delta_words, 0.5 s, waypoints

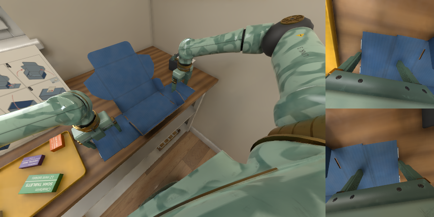R 100 429 482, -3 100 -1, 71 3 71, 101. L -232 429 175, 2 100 2, 77 -3 64, 101. Base. Camera 1243, 0 80 60, 100 0 0

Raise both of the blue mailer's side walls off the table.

R left 1 up 3 near 4 tipaway 11 cw 1 tipleft 13 close 2 L right 5 up 2 away 1 tipaway 13 tipleft 10 close 2 B500500500
